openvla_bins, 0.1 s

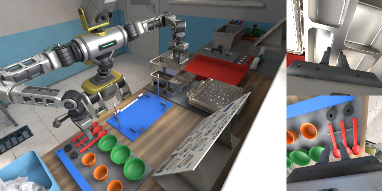R -258 181 715, 7 79 61, -74 -37 56, 30. L 218 -221 992, 7 79 61, -74 -37 57, 24. Base. Camera 1448, -7 -79 -61

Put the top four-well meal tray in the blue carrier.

128 128 128 128 128 128 69 123 116 114 128 128 128 32 128 128 128
